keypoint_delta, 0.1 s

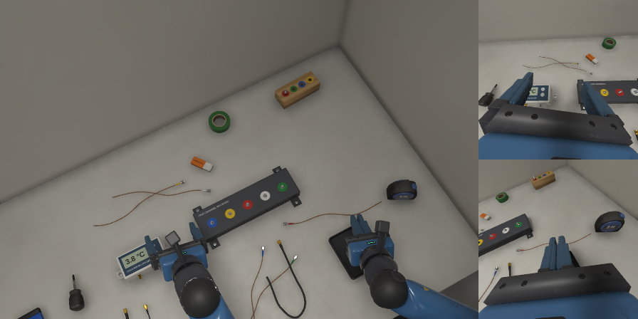R 220 1196 351, -12 58 80, 99 0 15, 5. L -214 1140 307, -39 59 70, 92 20 35, 94. Base. Camera 1318, -5 92 40, 100 5 0

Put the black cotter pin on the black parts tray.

R504525481504501499495501498 L500500501 B500500500
